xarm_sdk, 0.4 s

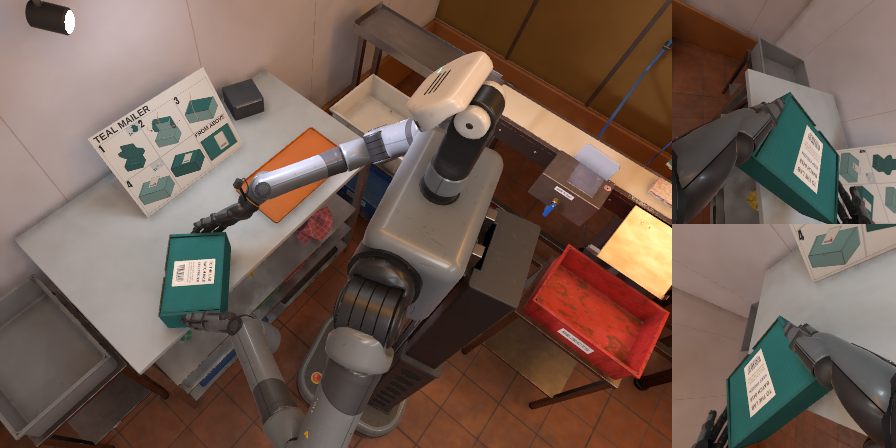R 538 68 1002, -23 95 -21, 81 7 -58, 29, tips 58 103 74, 33 143 94, 6 154 100, -22 146 95. L 462 201 1005, 70 -68 -23, -46 -67 58, 28, tips 58 -103 74, 33 -142 97, 6 -153 101, -22 -145 96. Base. Camera 71 478 2156, 15 -48 -87, -89 -44 9
right.set_servo_cartesian([537.6, 68.2, 1001.5, -110.0, -51.9, 29.6])
right.set_gripper_position(258)
right.move_thumb(57.8, 103.1, 73.9)
right.move_index(33.4, 143.3, 93.8)
right.move_middle(5.6, 154.3, 99.9)
right.move_ring(-22.0, 145.8, 95.5)
left.set_servo_cartesian([461.8, 201.5, 1005.0, 111.5, -51.6, 28.8])
left.set_gripper_position(246)
left.move_thumb(58.1, -103.3, 73.7)
left.move_index(33.3, -142.4, 96.6)
left.move_middle(5.6, -152.9, 101.2)
left.move_ring(-22.0, -145.4, 95.6)
base.move(0.0, 0.0, 0.0)

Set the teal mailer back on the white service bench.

right.set_servo_cartesian([532.2, 76.1, 1006.0, -108.0, -52.5, 29.7])
right.set_gripper_position(126)
right.move_thumb(57.6, 103.4, 74.2)
right.move_index(33.4, 141.7, 96.6)
right.move_middle(4.6, 141.3, 112.8)
right.move_ring(-22.3, 147.5, 92.2)
left.set_servo_cartesian([464.3, 194.4, 1009.3, 108.9, -52.1, 29.2])
left.set_gripper_position(117)
left.move_thumb(57.8, -103.5, 73.7)
left.move_index(33.3, -140.7, 98.5)
left.move_middle(4.6, -139.7, 113.6)
left.move_ring(-22.1, -144.1, 97.2)
base.move(6.5, -0.1, -2.3)
